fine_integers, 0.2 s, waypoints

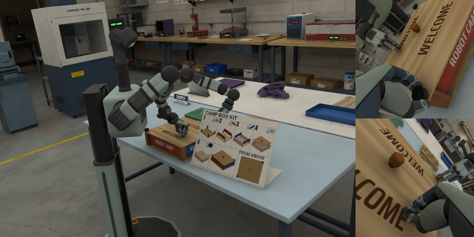R 318 75 905, 1 0 -100, 82 57 1, 0, tips 9 35 101, 19 39 104, 4 42 105, -9 35 51. L 527 160 909, 0 0 -100, 91 41 0, 21, tips 13 -21 104, 20 -55 105, 5 -55 105, -9 -36 47. Base. Camera 480 -1580 1613, -10 93 -34, 99 7 -10
31789,7488,90515,14510,27820,87,0,899,3462,10149,1928,3860,10436,375,4210,10457,-857,3499,5056,52661,16043,90854,17071,26359,-30,2114,1314,-2115,10399,1982,-5483,10533,535,-5494,10516,-902,-3605,4716,0,0,0

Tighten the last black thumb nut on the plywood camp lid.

31682,7420,90271,14509,27856,38,16,905,3632,10086,1962,3980,10446,371,4352,10464,-858,3502,5011,52635,16024,90939,22086,22337,-57,651,1378,-4479,9534,1784,-4226,10087,446,-4332,9964,-906,-3612,4719,7,-6,-4
